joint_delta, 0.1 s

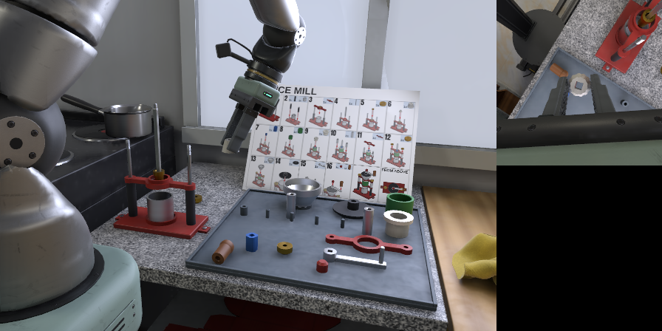R joints 32 30 15 105 8 69 31, 451 -96 209, -27 36 -89, 80 60 0, 29. Torso joints 563. Camera -289 -352 414, 91 27 -30, 29 -96 1

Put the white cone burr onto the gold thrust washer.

R480472529506532504574471
